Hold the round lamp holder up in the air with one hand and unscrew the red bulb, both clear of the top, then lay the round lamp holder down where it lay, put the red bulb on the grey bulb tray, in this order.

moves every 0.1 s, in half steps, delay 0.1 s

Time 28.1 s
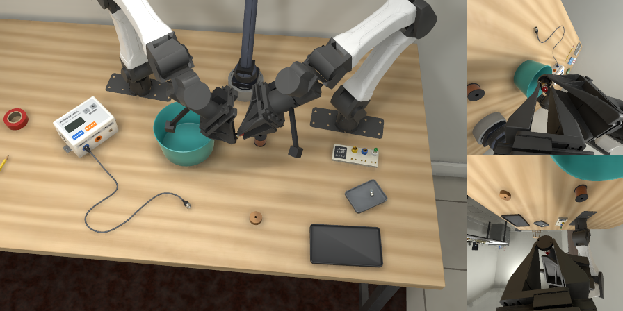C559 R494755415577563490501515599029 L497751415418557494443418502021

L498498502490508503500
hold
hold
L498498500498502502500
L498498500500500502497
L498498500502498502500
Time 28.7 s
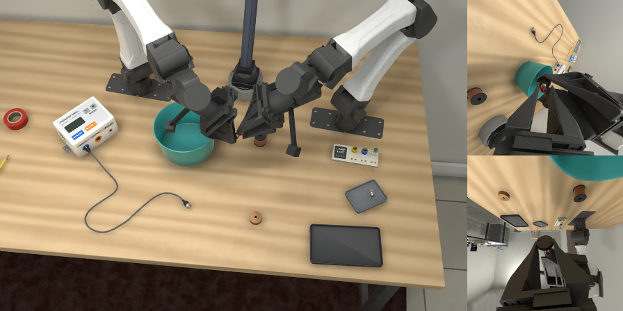C559 R494755415577563491500514599029 L497751415418557494443418506021

hold
L498498500502498502497
hold
L500496498500498502497
hold
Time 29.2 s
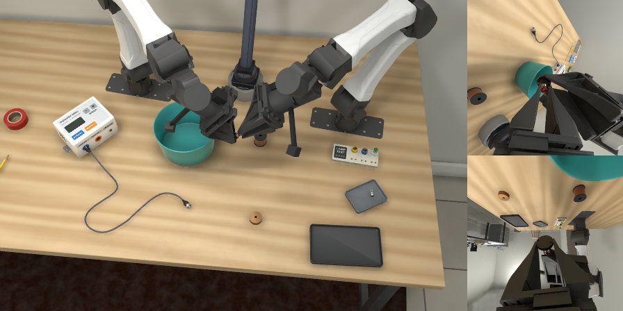C559 R494755415577563491500514599029 L497751415418557495443418505012

L498496498500500502497
hold
hold
R502494496500500498500 L498496500504498502500
R505490494494504497500 L502500504528484501497
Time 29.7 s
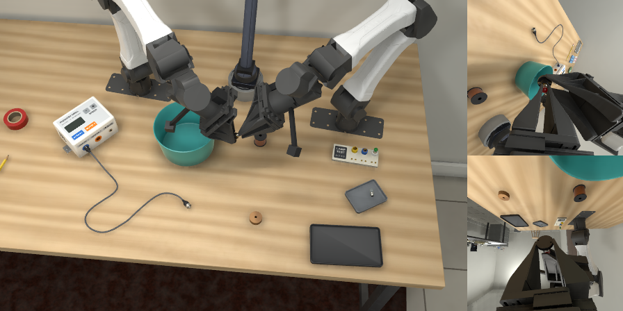C559 R494755415577563491500514599029 L497751415418557494443418505010

R505486490488510495500 L505506509556466500500
R505486488483514494500 L509510511586442501500
R502484484477518493500 L511512511612422502500
R500484484470522495500 L510512515634410504500
R500482482468524495500 L510510521648400506500
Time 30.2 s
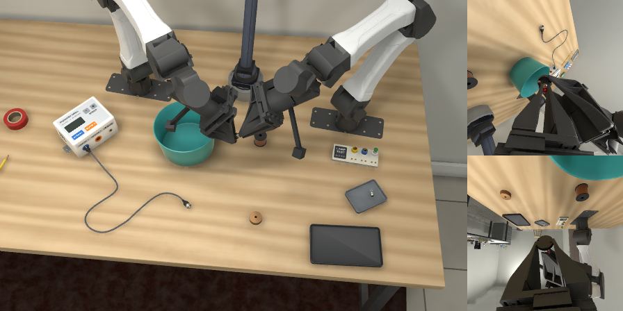C559 R495755416577561485504518598029 L497752415418557495448422465010

R500484480468524495500 L510508523656396506500
R498484480468524495500 L507504527660394507500
R498482478466524494500 L503500526662394507500
R496482477466526494500 L501496528662396507500
R496482479466526494500 L497492528662396509500
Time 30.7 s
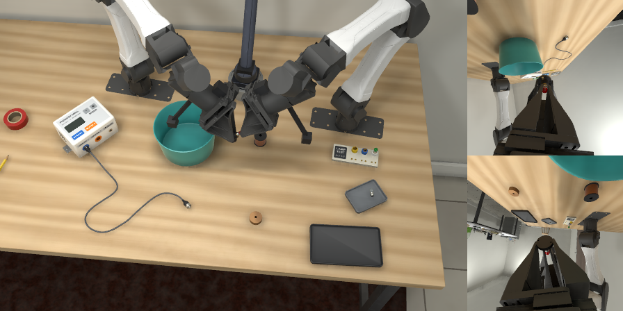C559 R495755416576558471513530594029 L498753415418557494488473405010

R496482479468526495500 L495490526662396509500
R498484480468526495500 L495494526664396509500
R496484479469526493500 L495498524664396509500
R496482481469526493500 L494494519664396511500
R494480481469526493500 L492486515662396513500
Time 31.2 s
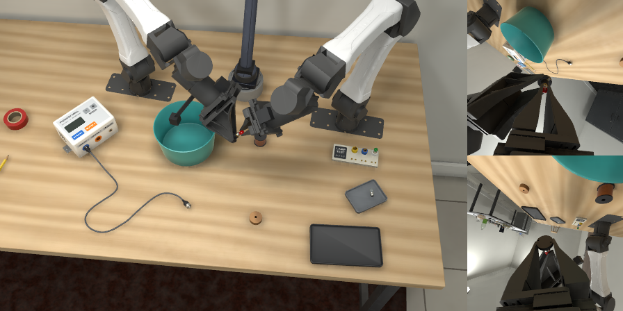C559 R495755415573553456522542588029 L498753416419558494539547421010

R494480483469526493500 L493476513657396517500
R493484487471524493500 L493472511657398519500
R491488487473526493500 L493474507657396519500
R489488487473526493500 L494474501655396518500
R489486489473524493500 L496474498651398518500
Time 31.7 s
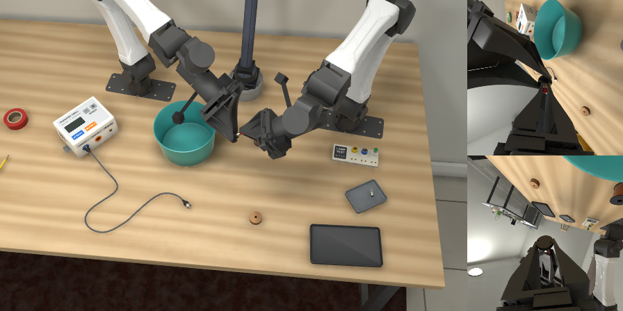C559 R495754415569545443531553579029 L498752417419558494558581503010

R489488491472522495500 L499476494645400517500
R487490493474520497500 L500482496629410516500
R486494495476518499500 L502490498611422514500
R486498497 L502494500583440511500
R484500498486512503500 L504496500559456508500
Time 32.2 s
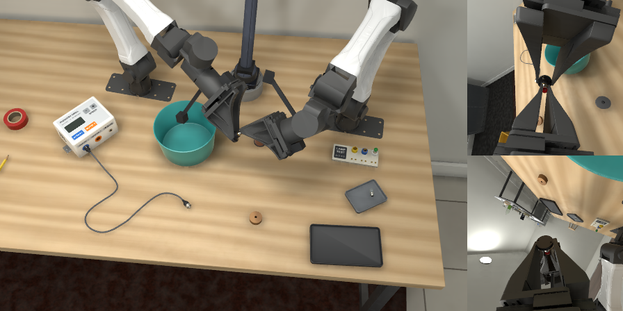C559 R496754415566537435536560571029 L498751417418558494536558574010

hold
R482502498 L502498498524482503500
hold
R482504498496506504500
hold
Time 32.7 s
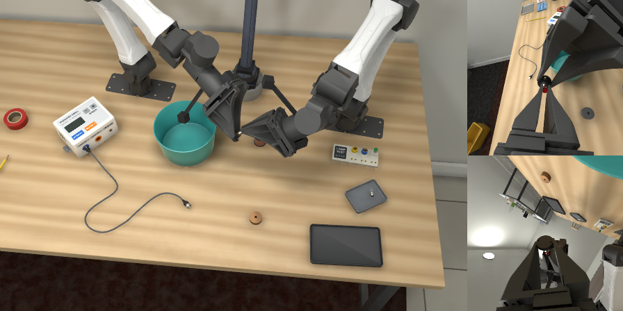C559 R496753415565534433538562568029 L498751417418557494526546585010

hold
L502502500502496500511
hold
hold
hold
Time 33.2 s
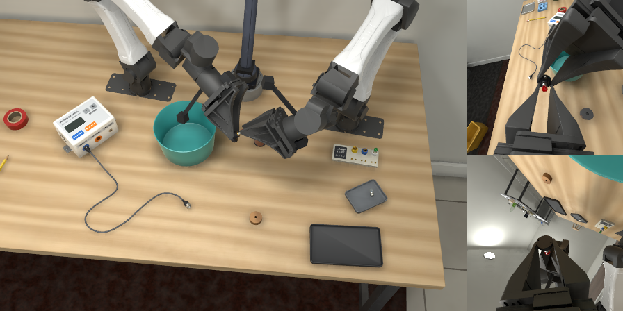C559 R495754415564534432538563568029 L498751417418557495526545586021

R490504501500502502500 L504502500496500500508
R498508504510500505500 L504502504472520497500
R503512506519496508500 L505504507440544496500
R509512511527490507500 L506506505406570492500
R515506512530482505500 L504508500378590489500
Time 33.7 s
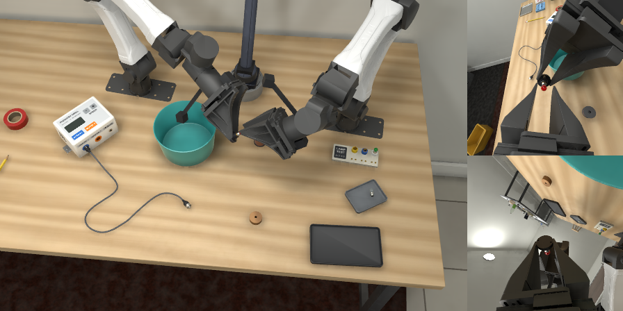C559 R495755415564538433536562570029 L498752418418558495534555577029

R513502509530480503500 L503506492358602489500
R507506511530476503500 L503508490346610488500
R503512512530476505500 L503510488342612487500
R501512512530476505500 L505514486343612485500
R501510512528476505500 L504512484341612483500
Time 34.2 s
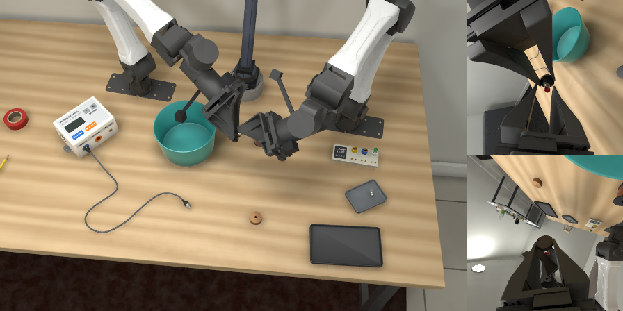C559 R495755415569547444530552580029 L498752417418557495558582499029

R501506512528476505500 L502506482339612483500
R499504512528476503500 L502498480337610485500
R499504512528476503500 L502492480335610487500
R499504512528476503500 L504498480336610487500
R501504514528476503500 L506502481339610485500
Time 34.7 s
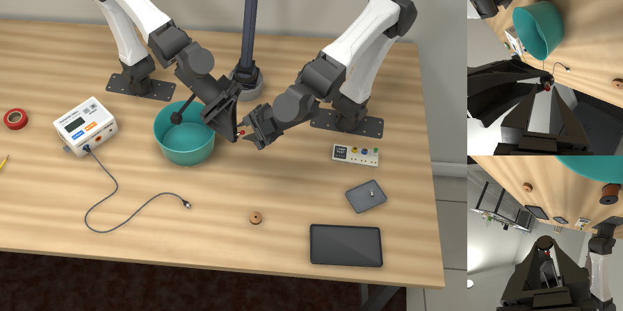C559 R494755415573554457521542588029 L497753416419558495535543417029

R503504514528476503500 L502492478334608489500
R503502512528476501500 L497486476334608490500
R503502512528478501500 L496488479334608489500
R501500512528478501500 L494490481334608489500
R501500512528478501500 L492488485334608490500
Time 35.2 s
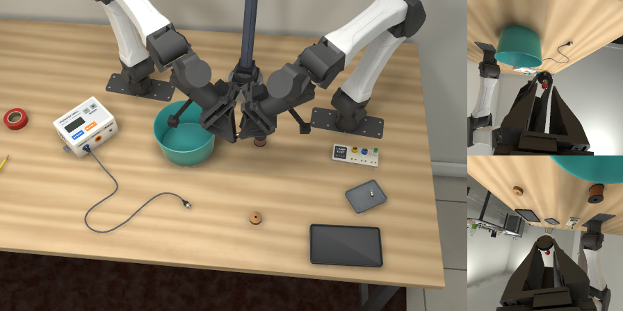C559 R494756415576559472512530595029 L497751415418557495482465408029

R499498510528478501500 L491486489338608491500
R499498508526480501500 L493486493348600492500
R499496506524482501500 L494486497362592493497
R501496506520484500500 L494488501384578496500
R502496504516486500500 L495492506406564498497
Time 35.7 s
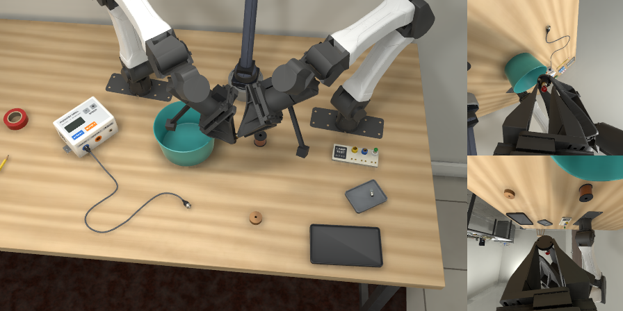C559 R494755415577562485504519598029 L497751415418557495447420471026

R502494502 L495494506432548499500
R502494498 L498498504
hold
hold
hold
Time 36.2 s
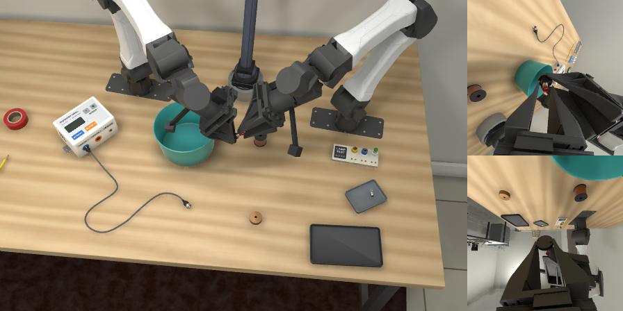C559 R494755415577563490501515599029 L497751415418557495443418504023

hold
L500496500498502504500
L500498500500500502497
hold
L500498500500500502497
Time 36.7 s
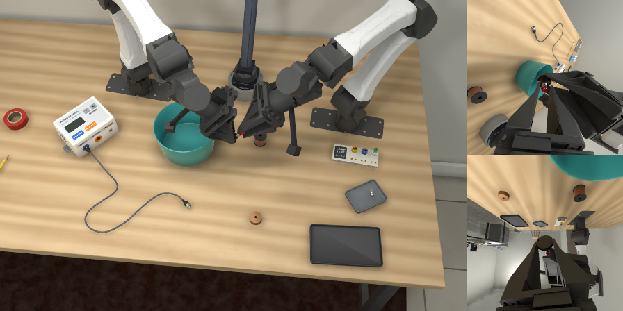C559 R494755415577563491500514599029 L497751415418557495443418505020

hold
L500498500500500502497
hold
L500498500500500502497
hold
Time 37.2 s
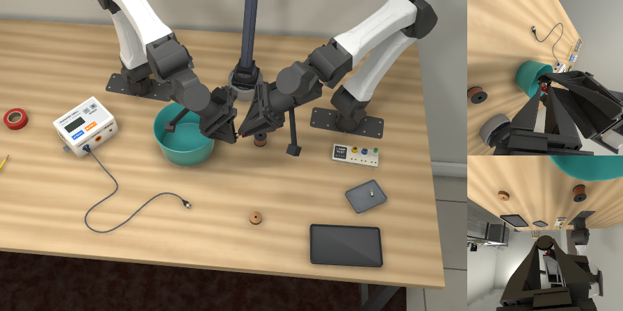C559 R494755415577563491500514599029 L497751415418557495443418505011

L500496500500500502497
hold
R503494494500500498500 L500496500504496502500
R503490492494504497500 L504502500526480501500
R505486490486510497500 L508506501554460500500
R503484488480514496500 L510510505586438501500
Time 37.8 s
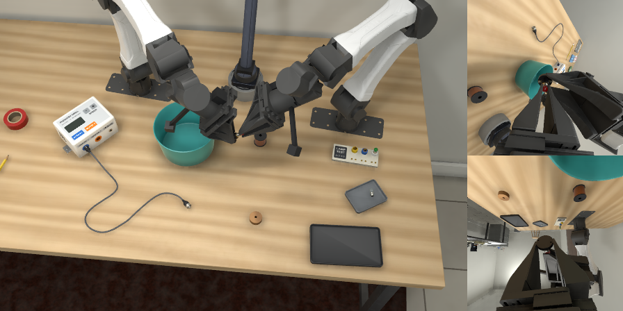C559 R494755415577563491500514599029 L497751416418557495443418500010

R501482486474518495500 L509512509612420502500
R497482486472522495500 L506510515635408502500
R498482484471524493500 L506508519648400504500
R500482482471524493500 L506506521656396504500
R500484480469524493500 L506504523660394505500
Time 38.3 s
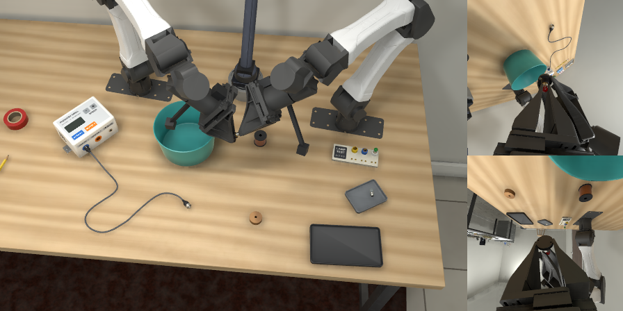C559 R494755416577561479508523597029 L497751415418557495460436435010

R502482478469524493500 L503498524660396507500
R501480476469524493500 L501494524660396509500
R500482478468526495500 L499490526662396509500
R500482478468526495500 L495488524662396509500
R498484480468526495500 L495494524662396509500
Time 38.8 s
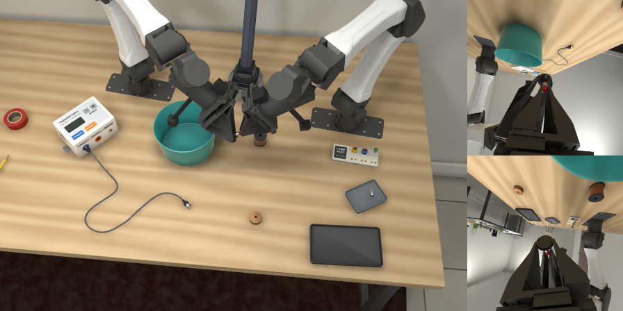C559 R494755416575556465516535592029 L498752415418557494510503401010

R496484479469526493500 L494498521662396509500
R494482481467526492500 L490494517662396511500
R494480481467526492500 L489486513659396515500
R494482483469526493500 L491478511657396517500
R494486485471526493500 L493474511657398521500
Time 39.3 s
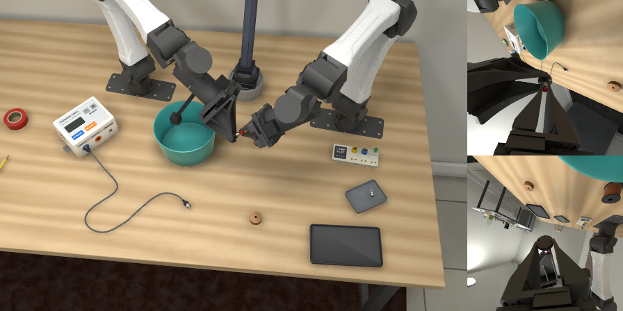C559 R494754415572549451526547584029 L498752416419558493553568449010

R492490485471526493500 L495476508657396521500
R491488487473526493500 L496476504657396521500
R489488489470524495500 L498476502651398520500
R489488491472522495500 L500476498645402519500
R487490491474520497500 L498482498629412516500
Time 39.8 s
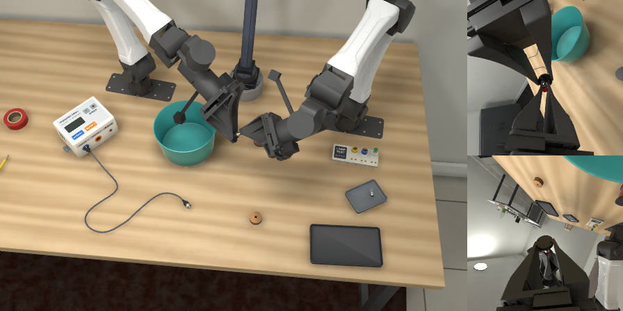C559 R495754415568541439534556575029 L498752416419558493551576539010

R487494493476516499500 L498488498611424514500
R486498495 L498494498585440511500
R488500497486510503500 L500496500561456509500
R486502499 L502498502
hold
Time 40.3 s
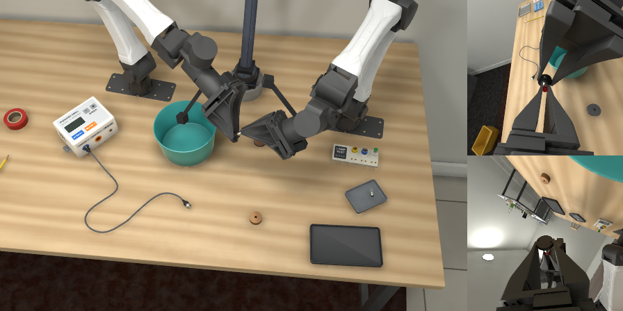C559 R495754415566535433538562569029 L498751417418557494529549582010

hold
hold
L500502500504496500511
hold
hold
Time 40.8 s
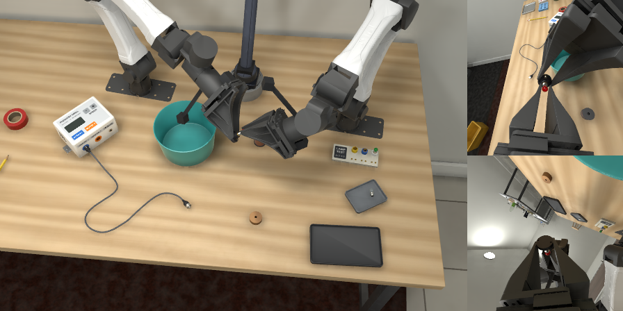C559 R495754414565534432538563568029 L498751417418557494525545586021

hold
R492502503500502504500 L502502502496502500507
R499506508508500505500 L502502504472522497500
R505510511517496508500 L503502506442546496500
R509512513525490509500 L503506506406570492500
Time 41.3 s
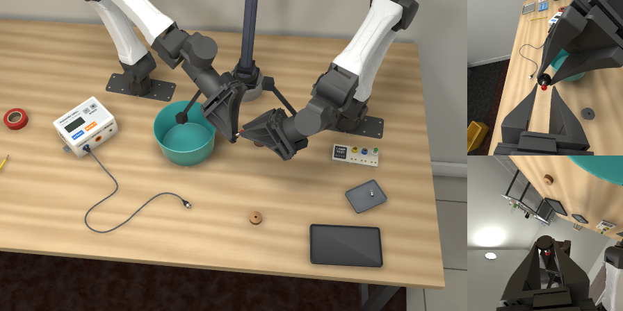C559 R494755415564536432538563568029 L498751417418557494528549582028

R513506513530482505500 L502506502378590489500
R513502511530478503500 L504504496358602489500
R507506511530476503500 L505506492348608488500
R503512512530476505500 L507510489345612486500
R503512512530476505500 L508514485341612485500
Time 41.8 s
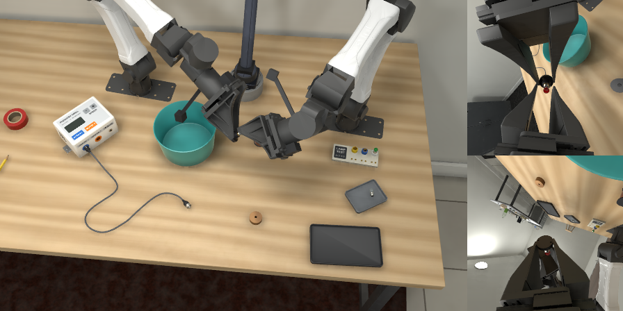C559 R495754415568545442531555578029 L498751417418557495556581519028

R503510512528476505500 L506510485339612483500
R501506510528476505500 L506504483339612485500
R501504510528476503500 L504496482337610485500
R501504510528476503500 L504490480335610487500
R501504512528476503500 L506496483337610485500
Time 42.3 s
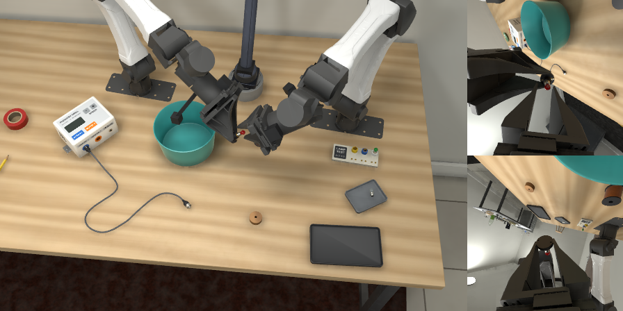C559 R494755415572552455523544587029 L497752416418558495544555429028

R501504514528476503500 L508500485337610485500
R501504514528476503500 L502492482334610489500
R501502514528476503500 L498488482334608490500
R501500512528478501500 L496490483332608488500
R501500510528478501500 L494494485332608488500
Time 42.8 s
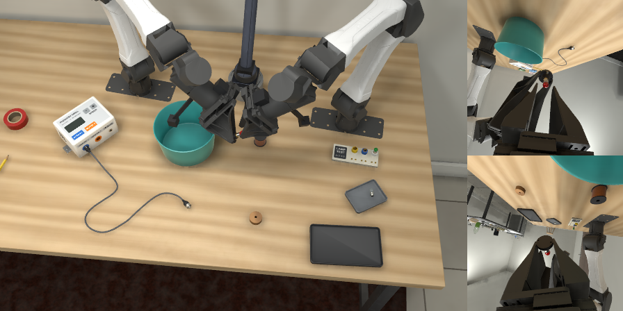C559 R494755415575558469514533594029 L497751416418557495493480402028

R501498512528478501500 L492490485334608489500
R501498512528478501500 L489484487338606491500
R501498510526480501500 L491484491348600492500
R501498508524482501500 L492486495362592493497
R502498504520484500500 L492490499384578496500
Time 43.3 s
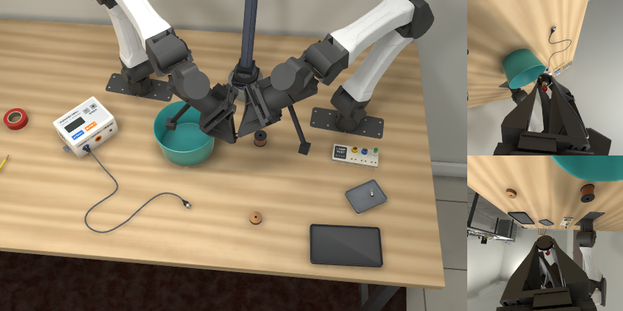C559 R494755415577562483505521598029 L497751415418557494450424458026

R502496502516486500500 L494492501406564498497
R502496500 L494496501432548499496
R504494498 L496496502
hold
L498496500
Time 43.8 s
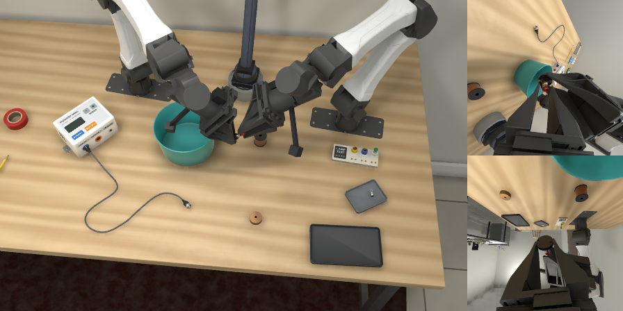C559 R494755415577563490501515599029 L497751415418557495443418502021

hold
L500498500494504503500
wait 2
L500498498
L500496498498500502497
hold
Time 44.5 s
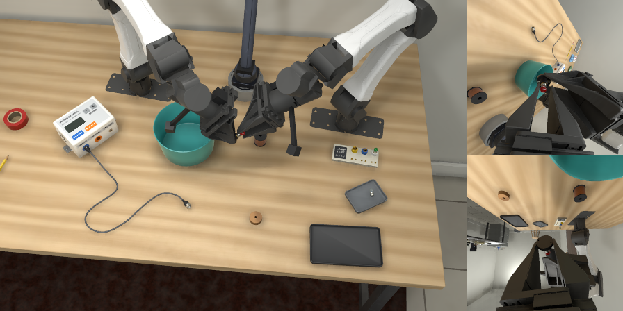C559 R494755415577563491500514599029 L497751415418557495443418506021

L500496498498500502497
hold
L498494498498500502497
hold
L498494498498502504497
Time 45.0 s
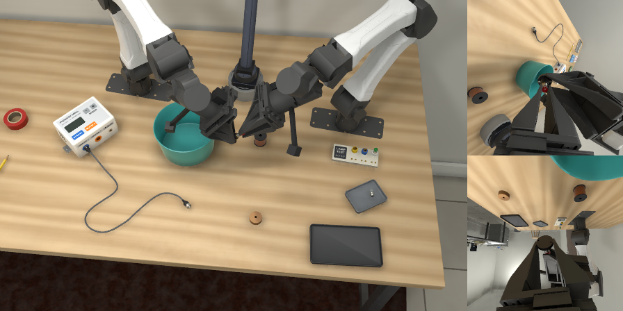C559 R494755415577563491500514599029 L497751415418557495442418506012

hold
R503494494500500498500 L498494498502498504500
R503490494494506497500 L502500498526482503500
R505486490486510497500 L508508501554462502497
R503484488480516496500 L510510505586440501500
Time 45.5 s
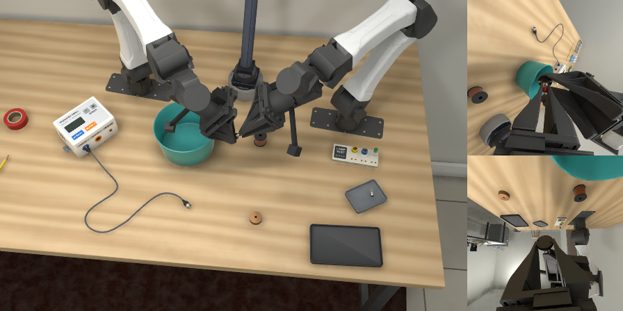C559 R495755415577563491500514599029 L497751415418557495443418501010

R502484484474520495500 L511512509612422502500
R500480482468524495500 L509510513635408502500
R500480484468526495500 L508508519648400504500
R500482484468526495500 L508508523654398504500
R500484482467526492500 L507506525658396505500
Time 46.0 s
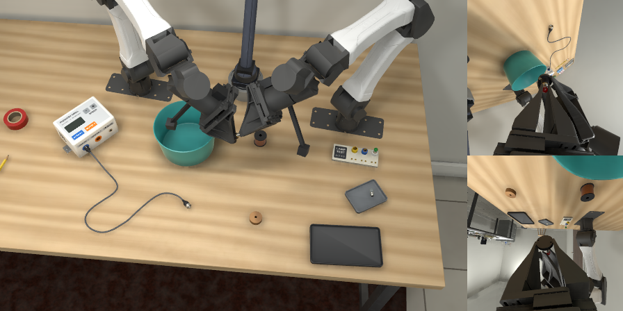C559 R495755416576561478509524597029 L497751415418557495459435436010

R500482478465526492500 L505500525660396507500
R498480478465526492500 L503496524660396507500
R498480478465526492500 L499492524660396509500
R496482477467528492500 L497490526660398509500
R496482479467528492500 L497492526660398509500
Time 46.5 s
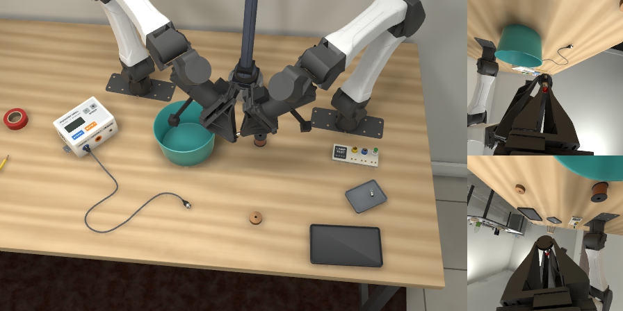C559 R495755415575555462518537591029 L498752415418557494508501400010

R494482481467528492500 L497496524662398509500
R494482481467528492500 L494494519662398511500
R492480481465528492500 L493488513660398513500
R492480483467528492500 L493480511657398515500
R490484485469528493500 L495476512655400516500
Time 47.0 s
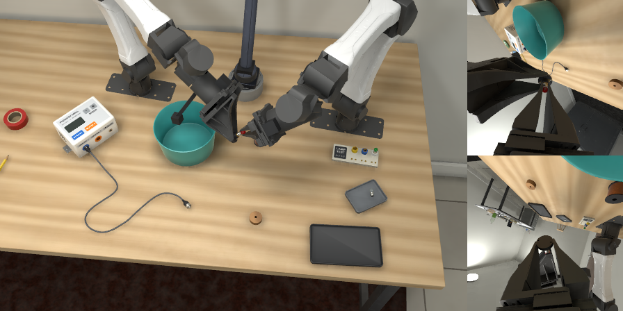C559 R495754415571547447528550582029 L498752416418557494551567446010

R489488489470526495500 L497480510651402518500
R489486491471524493500 L498482504645404517500
R489486493470520495500 L500484502629412514500
R490486495472516495500 L500484500609424514500
R492488497478512498500 L500486500583442511500
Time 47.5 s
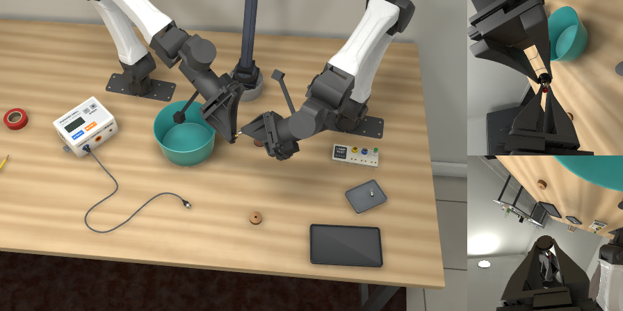C559 R494755415565540435536559573029 L499751417418557495554579529010

R496490498482508498500 L500492502559458508500
L502496502539472508500
L500496500
L500496500514490505500
R498492500
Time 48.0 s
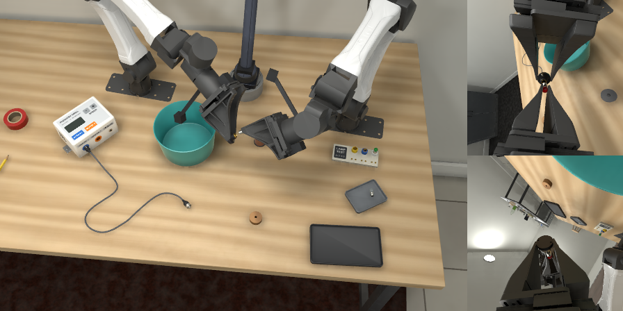C559 R493755415563536431538563568029 L499751417418557494545570556010

hold
L506494503502500504500
L525488513492510499500
R502498502498500498500 L550482523481520494500
R520510500515498496500 L588480523461532490500
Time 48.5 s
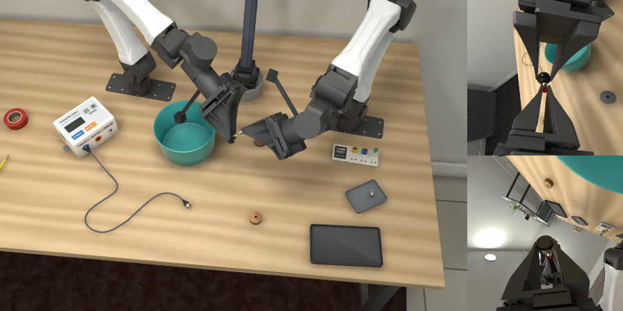C559 R493755414563536431538563568029 L500751417418557494545570556010

R545524497531494493500 L621476519439544486500
R581538493549492491500 L646474503415554483500
R620546489563490491500 L662484493396564477500
R646548487569492491500 L669500482389572470500
R658552489573496494500 L670514472383576464500
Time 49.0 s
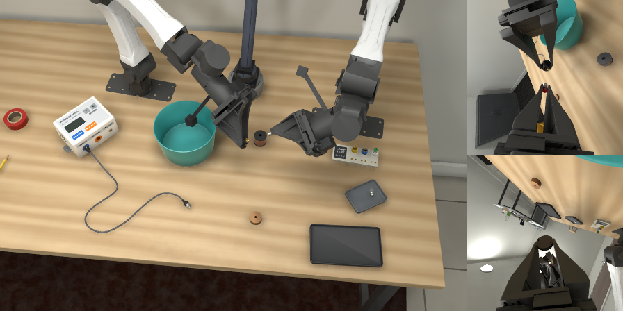C559 R505759411566546441538548579029 L521748413423562484559579519010

R662564493577498498500 L669520462380582457500
R659574499576500504500 L670524454380584451500
R650586504576500508500 L672526448381586443500
R638596505573502512500 L675526446384586437500
R624606503567504515500 L665528445394582437500
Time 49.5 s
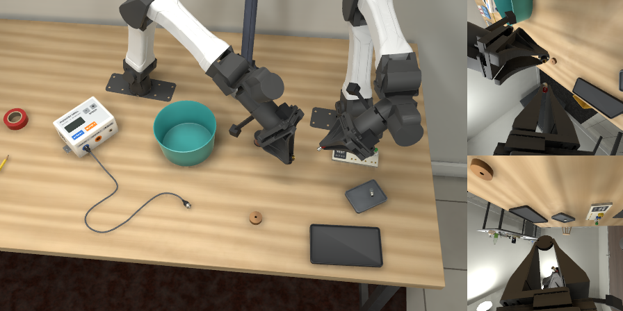C559 R534766405568561459538519591029 L550752403433567469573553456010

R608614501559504516500 L650532448406576438500
R586614505546504517500 L629540457423564446500
R564610507534502518500 L608544467441552453500
R539596510 L583538479
R521574510517502514500 L556536488474524477500
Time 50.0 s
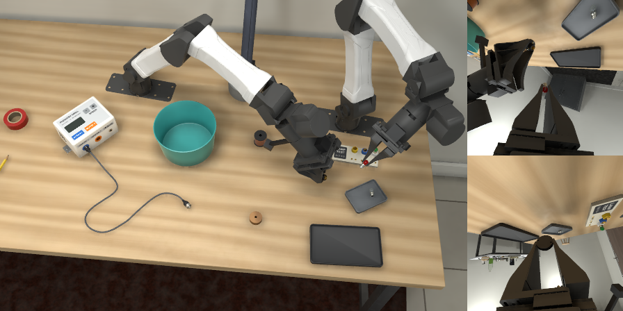C559 R550781402563572472539501592029 L571757396441569458564508423010

R511548509
R507528507 L518524498
R508514505504500502500 L512516497
hold
R508508503500500500509
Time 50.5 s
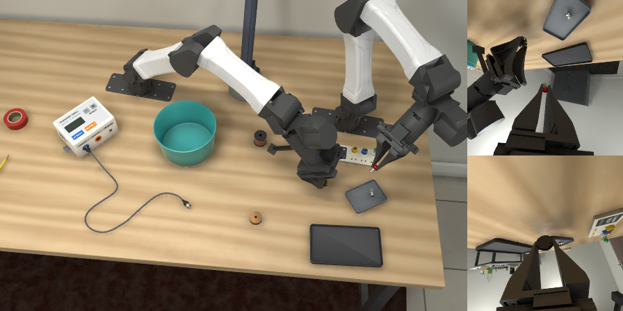C559 R551786402561575474540499592029 L575759396442570458559500419010

R509498493495498491509
R510486485490496483509
R503492486488496483509
R490504495491496487509
R471506507496498500509
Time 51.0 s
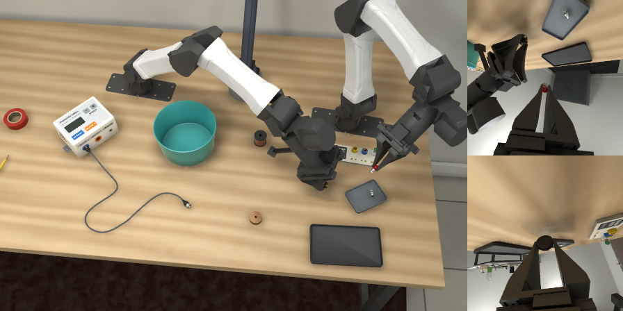C559 R550791402562574474539499592029 L575759396442570458559500419010

R455506509499500510509
R444522512504502519509
R438538514507502525500
R436546515509502529509
R432554519513502532500
